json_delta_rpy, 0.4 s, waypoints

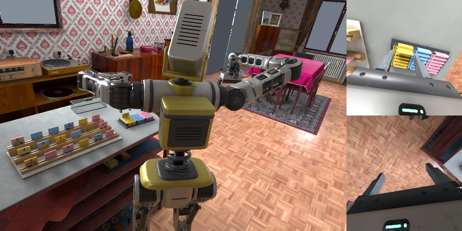R 350 -356 270, 0 0 -100, 0 100 0, 110. L 528 210 81, 0 0 -100, 52 -85 0, 53. Base. Camera -728 207 684, 87 -21 -44, -19 -98 10

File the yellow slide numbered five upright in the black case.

{"right": {"position": {"x": 0.6, "y": 1.0, "z": -0.1}}, "left": {"position": {"x": -36.6, "y": 61.4, "z": 39.2}, "grip": 0.57}}
